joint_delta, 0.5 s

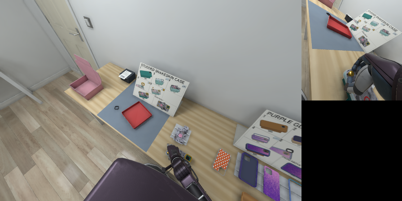R joints 3 28 -64 104 -8 -43 39, 285 25 42, 2 9 -100, 79 61 7, 12, tips 14 22 90, 14 57 91, 5 37 62, -8 34 55, -18 33 50. Torso joints 859. Base. Camera 110 40 772, 49 34 -80, 56 -83 0

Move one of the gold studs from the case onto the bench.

R500500500498499501500493t500500500i501490500m500500499l500500500 B500500500
